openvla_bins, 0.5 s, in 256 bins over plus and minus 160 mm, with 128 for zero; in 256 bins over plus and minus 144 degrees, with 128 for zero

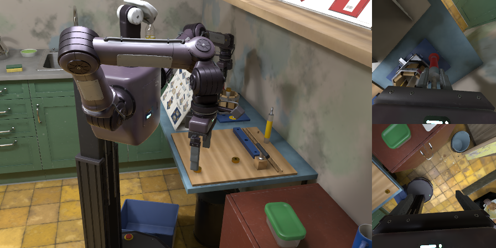R 40 81 938, -5 89 46, -30 42 -85, 110. L 214 -252 2029, -5 89 46, 55 -36 75, 25. Base. Camera 842, 5 -89 -46

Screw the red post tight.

128 128 128 128 128 128 255 128 128 128 125 176 153 33 128 128 128
